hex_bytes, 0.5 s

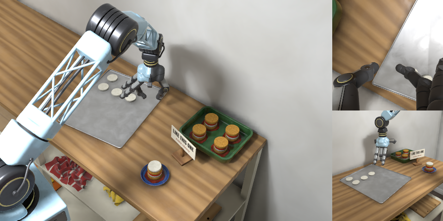R -52 1236 1344, -1 100 0, -100 -1 8, 41, tips 0 -34 175, 30 122 160, 0 30 178, -30 123 159. Base. Camera 2195, 1 70 71, 100 -1 0

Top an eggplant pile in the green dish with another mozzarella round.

51FC58972804803781BAB800800800800804803800800800800800800800800800
